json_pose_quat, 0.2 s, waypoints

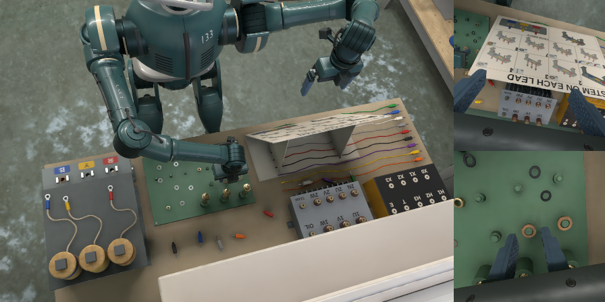R 421 86 819, -1 0 -100, 0 100 0, 31. L 330 349 1182, 0 0 -100, 0 100 0, 110. Base. Camera 763 -141 1987, -35 20 -92, 25 96 11
{"right": {"position": [0.421, 0.086, 0.819], "rotation": [0.005, 0.001, -1.000, -0.002], "gripper": 0.031}, "left": {"position": [0.330, 0.349, 1.182], "rotation": [0.000, -0.001, 1.000, 0.000], "gripper": 0.110}, "base": [0.000, 0.000, 0.000]}

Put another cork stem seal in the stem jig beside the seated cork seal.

{"right": {"position": [0.421, 0.085, 0.806], "rotation": [0.004, -0.003, -1.000, -0.004]}, "left": {"position": [0.330, 0.348, 1.182]}}
